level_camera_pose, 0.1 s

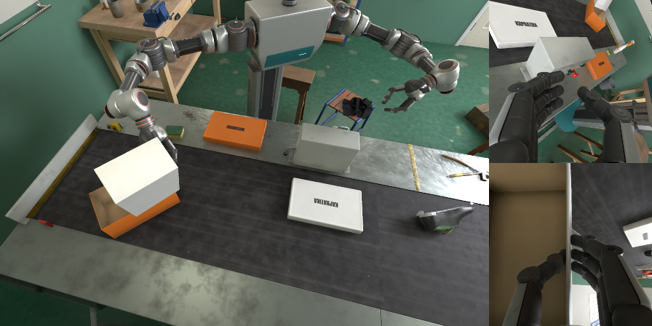R -272 723 480, 35 79 -50, 76 7 65, 0, tips 0 -9 144, 23 7 146, 0 6 146, -23 5 145. L 622 721 787, -81 54 -23, -54 -54 64, 19, tips 0 19 145, 23 -18 147, 0 -18 147, -23 -18 147. Base. Camera 1038, 0 83 56, 100 0 0
R432681370535579450576507565000t500500500i500500500m500500500r500500500 L655680447419554477446446564019t500500500i500500500m500500500r500500500 B500500500

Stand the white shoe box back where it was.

R440680375527588461572509569000t500521488i500486493m500489494r500489495 L656680447419554477446446564019t500501500m500499500
